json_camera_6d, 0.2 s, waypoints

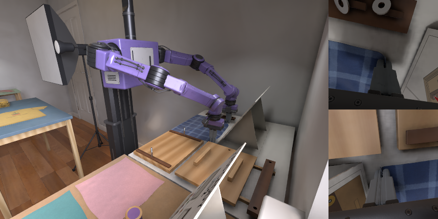R 268 165 878, 3 95 32, -81 -16 56, 2. L 448 81 1110, 3 95 32, 81 16 -56, 2. Base. Camera 1239, -3 -95 -32
{"right": {"position": [0.268, 0.165, 0.878], "rotation": [-0.585, 0.277, -0.762, -0.810, -0.159, 0.564], "gripper": 0.002}, "left": {"position": [0.448, 0.081, 1.110], "rotation": [0.584, -0.279, 0.762, 0.811, 0.161, -0.563], "gripper": 0.002}, "base": [0.000, 0.000, 0.000]}

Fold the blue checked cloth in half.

{"right": {"position": [0.272, 0.151, 0.872], "rotation": [-0.587, 0.277, -0.761, -0.809, -0.159, 0.566], "gripper": 0.000}, "left": {"position": [0.451, 0.068, 1.103], "rotation": [0.584, -0.277, 0.763, 0.811, 0.162, -0.562], "gripper": 0.000}, "base": [0.000, 0.000, 0.000]}
